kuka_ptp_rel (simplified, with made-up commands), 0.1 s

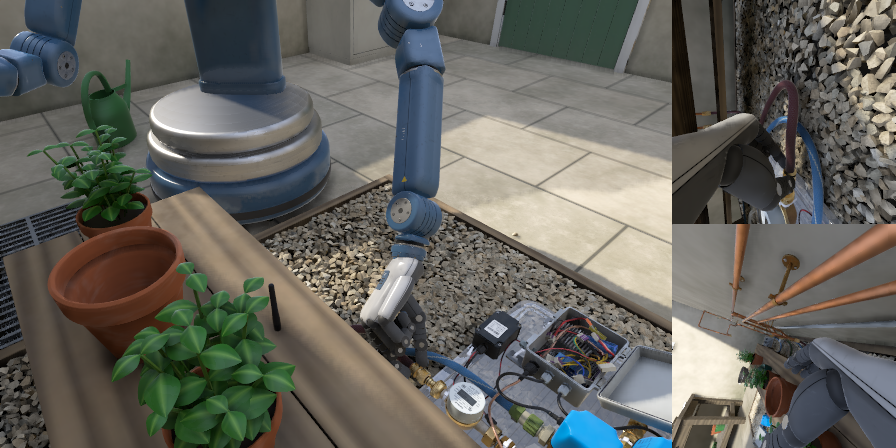R joints 23 13 -4 84 77 -60 49, 832 -106 552, 2 100 1, 91 -1 -42, 136, tips 21 -16 175, 30 148 177, 6 149 178, -18 150 173, -40 147 146. L joints 36 40 -71 43 -56 6 56, 794 564 95, 49 49 -72, -50 84 23, 3, tips 20 -52 175, 22 -90 178, 9 -64 89, -14 -61 79, -31 -59 72. Torso joints 10. Camera 1295 484 775, -80 -10 -59, -11 99 -2

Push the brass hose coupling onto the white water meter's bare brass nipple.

R: PTP_REL {A1 -0.03, A2 -0.03, A3 0.01, A4 -0.09, A5 0.04, A6 0.03, A7 -0.14}
L: PTP_REL {A1 -0.42, A2 -0.41, A3 1.61, A4 -0.63, A5 -1.42, A6 0.67, A7 0.13}
L: GRIP(0.0)
SET_torso({t1 1.1})
